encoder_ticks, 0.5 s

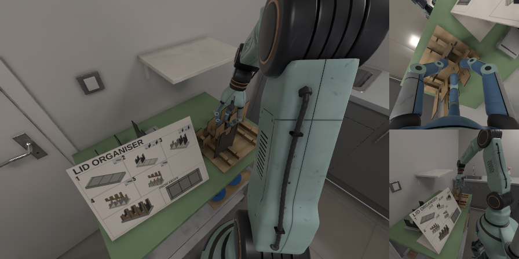R joints 45 14 106 14 65 -54, 326 -264 222, 3 21 -98, 100 3 3, 28, tips 0 -22 146, 19 11 146, -19 11 146. Torso joints 311. Base. Camera 31 157 685, 53 -46 -72, -65 -76 0
2563,2203,3255,2212,2787,1430,28,0,-22,146,19,11,146,-19,11,146,311,0,0,2048

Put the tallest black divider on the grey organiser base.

2595,2226,3277,2221,2744,1419,28,0,-22,146,19,11,146,-19,11,146,311,0,0,2048
